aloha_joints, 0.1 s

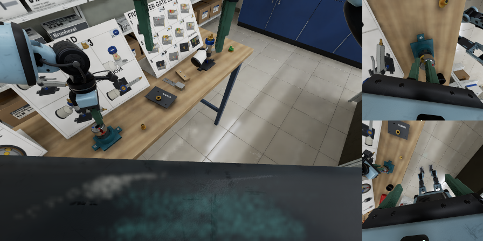R joints 118 8 -66 91 108 -115 90, 366 7 393, 0 0 -100, 0 -100 0, 110. L joints -53 131 48 108 -72 73 -16, 396 300 103, -22 3 -97, -87 -45 18, 16. Torso joints 498. Base. Camera 110 3 530, 56 2 -83, 4 -100 0
[-0.932, 2.285, 0.832, 1.881, -1.256, 1.279, -0.276, 0.15, 2.062, 0.131, -1.152, 1.580, 1.880, -2.006, 1.576, 1.00, 0.498, 0.000, 0.000, 0.000]

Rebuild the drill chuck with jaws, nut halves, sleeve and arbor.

[-0.890, 2.279, 0.838, 1.882, -1.227, 1.315, -0.283, 0.15, 2.062, 0.132, -1.151, 1.582, 1.880, -2.005, 1.577, 1.00, 0.498, 0.000, 0.000, 0.000]
